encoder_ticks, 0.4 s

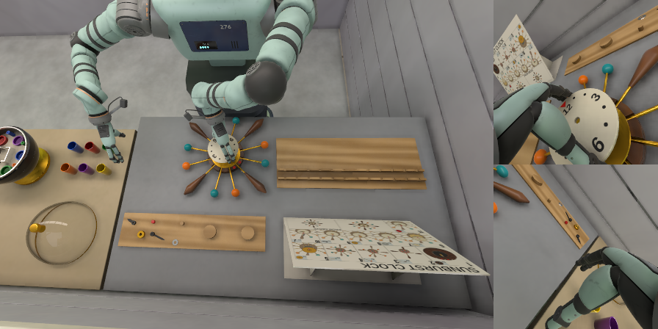R joints -10 61 12 135 72 -81 49, 379 -364 840, 0 -1 -100, 99 11 0, 81, tips 13 -10 103, 18 89 104, 3 90 105. L joints 115 13 -112 118 -146 103 -42, 367 -3 814, 7 -5 -100, -84 -55 -3, 81, tips 13 20 98, 18 -98 100, 4 -98 101. Torso joints 199. Base. Camera 731 146 1619, -35 -7 -93, -4 100 -6
1939,2740,2188,3580,2863,1124,2607,81,13,-10,103,18,89,104,3,90,105,3359,2192,771,3392,387,3219,1566,81,13,20,98,18,-98,100,4,-98,101,199,0,0,2048

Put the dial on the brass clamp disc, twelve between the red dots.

1940,2741,2188,3580,2863,1124,2607,81,13,-10,103,18,89,104,3,90,105,3334,2166,739,3383,336,3217,1619,81,12,17,98,18,-91,102,4,-94,102,199,0,0,2048
